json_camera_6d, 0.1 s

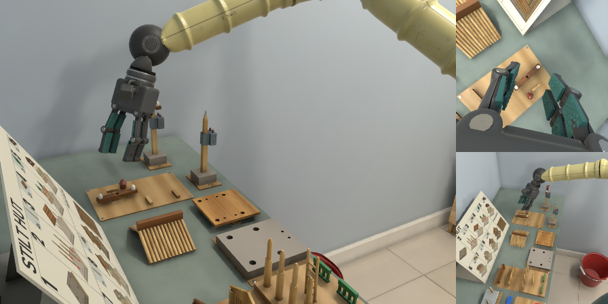R -232 -5 948, -29 95 10, -89 -30 33, 50. Camera 519, 2 -91 -42
{"arm": {"position": [-0.232, -0.005, 0.948], "rotation": [-0.340, -0.008, -0.940, -0.895, -0.305, 0.326], "gripper": 0.050}}

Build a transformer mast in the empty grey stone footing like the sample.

{"arm": {"position": [-0.246, 0.018, 0.950], "rotation": [-0.592, -0.054, -0.804, -0.744, -0.346, 0.571], "gripper": 0.050}}
